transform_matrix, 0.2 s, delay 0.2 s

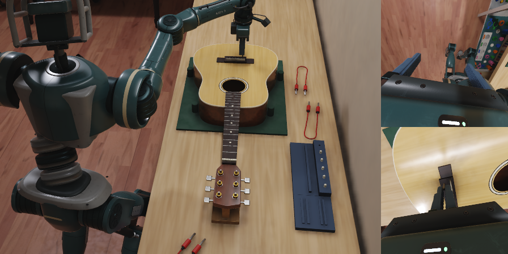R 564 -440 137, -1 0 -100, -98 -18 1, 6. L 308 281 344, 0 0 -100, 0 -100 0, 110. Base. Camera -1027 -720 1119, 73 23 -65, 28 -96 -2
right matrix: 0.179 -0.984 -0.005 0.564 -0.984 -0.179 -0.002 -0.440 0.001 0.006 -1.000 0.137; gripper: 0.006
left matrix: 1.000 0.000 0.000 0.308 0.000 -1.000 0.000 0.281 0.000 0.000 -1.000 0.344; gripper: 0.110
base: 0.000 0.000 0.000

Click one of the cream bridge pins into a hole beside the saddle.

right matrix: 0.180 -0.984 -0.005 0.563 -0.984 -0.180 -0.003 -0.440 0.002 0.005 -1.000 0.129; gripper: 0.000
